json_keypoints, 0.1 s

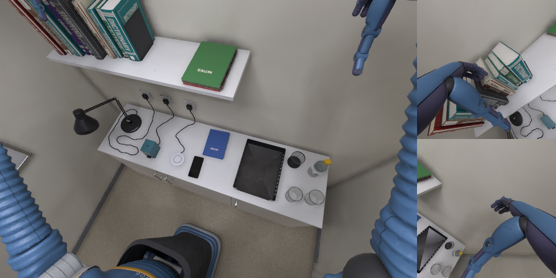R 787 -397 929, 0 0 -100, 100 0 0, 116, tips 15 -49 122, 23 135 125, 6 135 125, -11 135 120. L 773 413 952, 0 0 -100, -100 0 0, 116, tips 15 27 139, 23 -111 142, 6 -111 142, -10 -112 137. Camera 361 -256 1234, 37 24 -90, 34 -93 -11
{"right": {"points": [787.6, -397.1, 1049.3, 719.2, -397.0, 929.5, 855.4, -397.0, 929.1], "thumb": [14.8, -49.0, 122.1], "index": [23.2, 134.7, 125.2], "middle": [6.2, 134.7, 125.5], "ring": [-10.7, 135.3, 120.4]}, "left": {"points": [773.5, 413.0, 1072.3, 705.1, 412.9, 952.5, 841.3, 413.0, 952.1], "thumb": [15.1, 26.9, 138.8], "index": [23.0, -110.9, 142.2], "middle": [6.0, -110.8, 142.1], "ring": [-10.5, -111.5, 137.5]}}

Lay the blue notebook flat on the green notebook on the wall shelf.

{"right": {"points": [775.4, -394.2, 1049.6, 706.8, -394.8, 929.9, 843.0, -393.6, 929.3], "thumb": [14.9, -49.3, 121.8], "index": [23.1, 135.3, 124.7], "middle": [6.1, 134.7, 125.3], "ring": [-10.6, 135.7, 119.9]}, "left": {"points": [773.5, 413.5, 1072.0, 705.2, 413.4, 952.2, 841.4, 413.5, 951.9]}}
